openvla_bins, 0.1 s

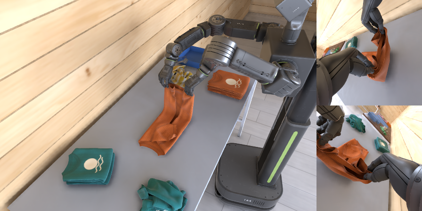R 52 -113 1288, 5 73 68, -53 60 -60, 0, tips 12 33 105, 18 45 106, 4 45 105, -11 39 102, -23 41 92. L 173 -72 1234, 5 73 68, 97 -21 15, 0, tips 11 -35 105, 17 -44 106, 3 -46 106, -11 -38 103, -24 -40 92. Base. Camera 981, -5 -73 -68

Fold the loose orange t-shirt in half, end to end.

124 131 122 127 129 130 0 128 128 128 128 128 128 128 128 128 128 128 128 128 128 128 123 131 121 128 128 128 0 128 128 128 128 128 128 128 128 128 128 128 128 128 128 128 128 128 128
